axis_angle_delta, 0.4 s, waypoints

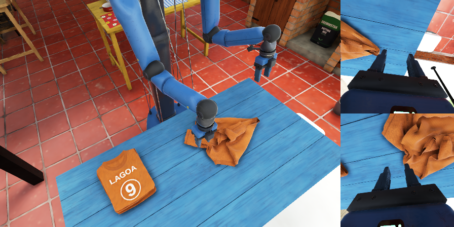R 547 -157 912, 0 -1 -100, 6 100 -1, 40. L 449 302 974, 15 0 -99, 4 100 1, 56. Base. Camera 863 -468 1676, -55 28 -79, 54 84 -7

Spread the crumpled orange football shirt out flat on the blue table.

right position: 1.0 2.6 -4.8; rotation: 0.02 -0.06 -1.00 9.3
left position: 4.0 -7.0 -2.1; rotation: 0.05 0.41 -0.91 6.8; gripper: 5.1
base: 0.0 0.0 0.0
